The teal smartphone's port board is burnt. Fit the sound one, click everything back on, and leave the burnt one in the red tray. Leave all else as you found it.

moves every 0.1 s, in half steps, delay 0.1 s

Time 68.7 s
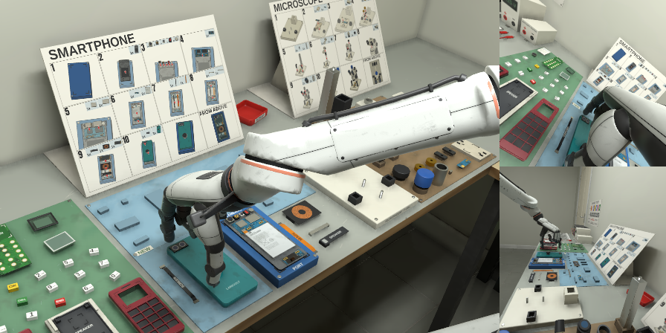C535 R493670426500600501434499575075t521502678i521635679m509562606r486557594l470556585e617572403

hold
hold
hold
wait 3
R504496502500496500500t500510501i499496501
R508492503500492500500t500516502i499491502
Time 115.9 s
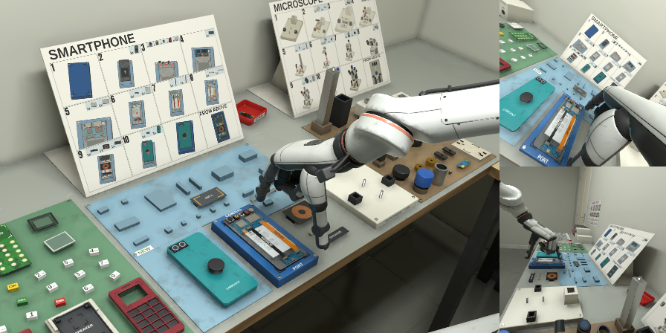C535 R536669456499600500431500573094t522487676i521644677m509562605r486557594l470555585e653568400

R507488505500478500500t500511500i500487500
R511490507500476502500t500509499i500489500
R513492509500476502500t500511500i500487500
R515496510500476500500t500512500i500487500
R515500510498476500500t500512500i500488495
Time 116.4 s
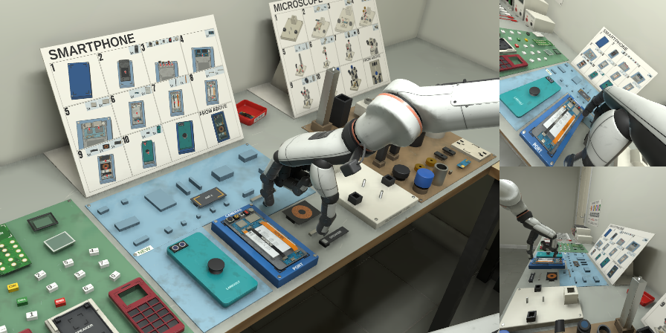C535 R538667458499600501418499557062t522507677i521620678m509562605r486557594l470555585e655568398

R517502508498476500500t499510500i500488486
R517502510500476500500t500509497i500494491
R515504510500476500500t500509491i500496491
R515506508498476500500t501511482i501497493
R515506510498476500500t501507493i500499500
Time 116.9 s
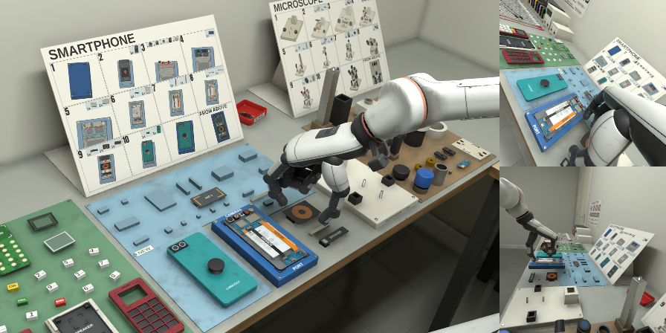C535 R542668460500600501407500537037t522525671i522605665m509562605r486557594l470555585e655568397

R515506510500476500500t500503504i501494496m500500497r500500497l501500498
R513508511500476500500t499499502i500499497m499500500r499500500l501500500
R513508509500476500500t500501493i500502500
R513508511500476500500t499502495i499501502m500500501r499500500l500501500
R513508511500476500500t500505497i501495499m501500496r500500496l500500496
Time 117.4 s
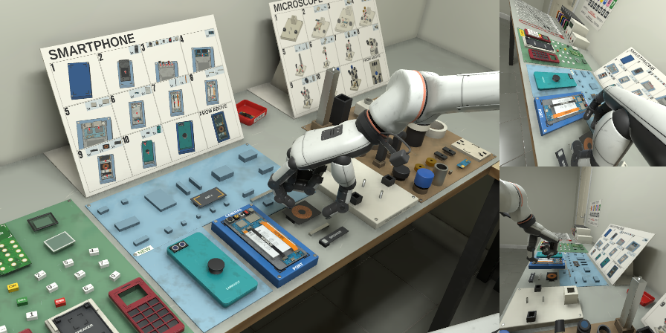C535 R546670463500600501401500514031t523530663i522604662m508562605r485557594l470555584e651568398

R513508511498476500500t500507499i502491496l501500496
R513510509498476500500t500498497i499503500m500500502r501500502l500499502
R513512509500476500500t500499498i499502501m500500502r500500502l500500502
R513510509500476500500t500495497i499506500m499500504r500500503l500500503
R513510507498476500500m500500501
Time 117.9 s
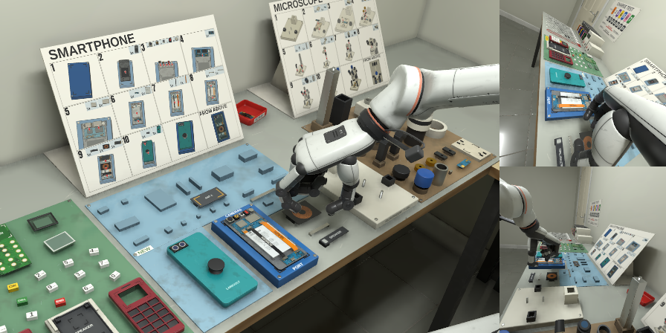C535 R549673465499600501400499491028t522532660i523601661m509562604r486557593l469555584e646567402

R513512507498476500500i500502499
R511514507500476498500
R511514509500476498500
R511514507500476500500
R511512505498478500500
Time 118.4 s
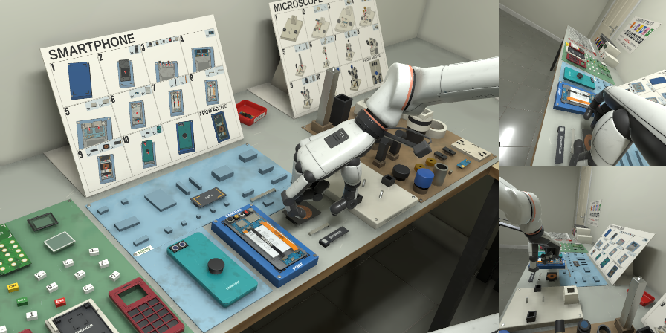C535 R552677467500600501405500468031t522530658i523603660m509561605r486557593l470555585e641568409

R511514505498476498500
R507514505500476500500
R506516503500476500500
R506516503500476498500
R504514504500476498500
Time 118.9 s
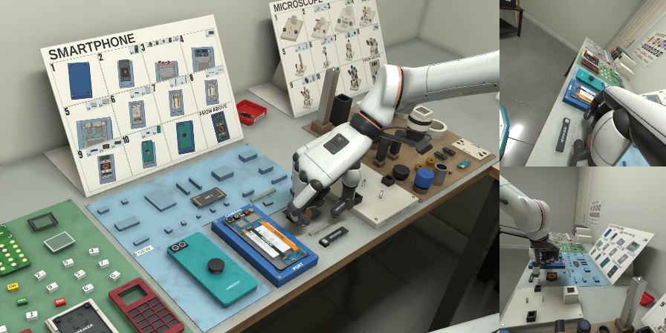C535 R554681469499600501415500448031t522530658i523603660m509561605r486557593l470555585e635569416

R504512502498478500500
R504508500498482500500
R502506500500488500500
R500502500500494500500
hold
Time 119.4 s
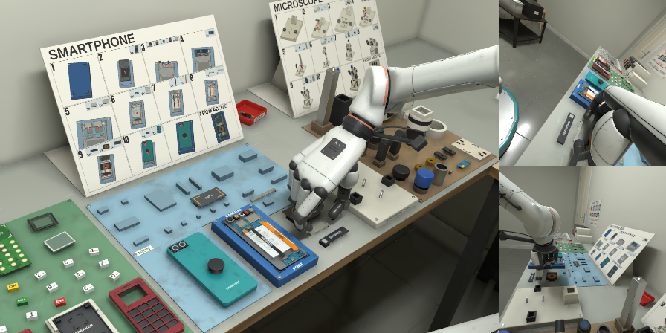C535 R554684469499600501425500434031t522530658i523603660m509562605r486557593l470555585e631570422

hold
R504506500
R504512500500502500500
R502512498
R502508498t501502497i501498497
